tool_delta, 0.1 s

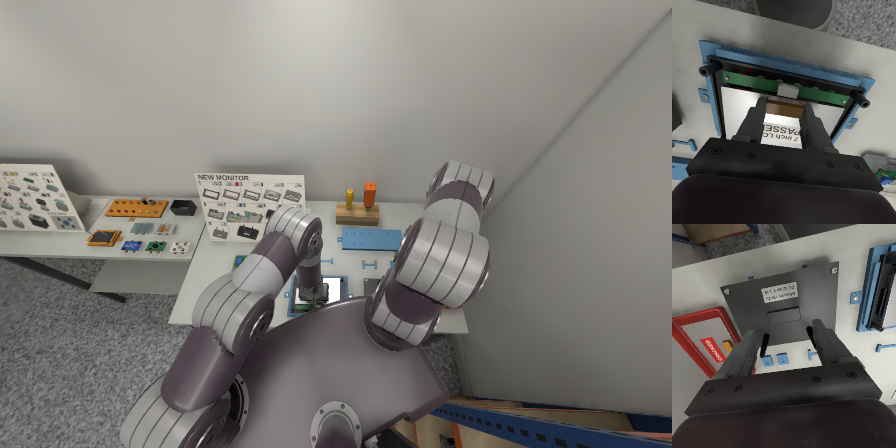R 203 811 266, 0 100 0, -100 0 3, 76. L -69 887 256, 3 100 6, -100 3 2, 47. Base. Camera 929, 0 84 55, 100 0 0

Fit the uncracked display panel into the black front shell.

R500500500 L503501500500500500490 B500500500
